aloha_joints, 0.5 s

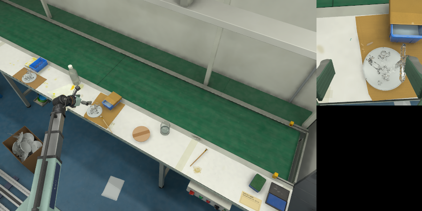R joints -37 91 127 101 -32 -56 -133, 765 412 137, 72 -1 -69, -1 -100 0, 96. Torso joints 541. Base. Camera 172 -536 1454, 50 30 -81, 53 -85 1
[-0.643, 1.592, 0.127, 0.101, -0.555, -0.977, -2.324, 1.00, 0.541, 0.000, 0.000, 0.000]

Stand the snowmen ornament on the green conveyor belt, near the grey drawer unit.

[-0.624, 1.589, 0.120, 0.095, -0.594, -0.981, -2.273, 1.00, 0.541, 0.000, 0.000, 0.000]
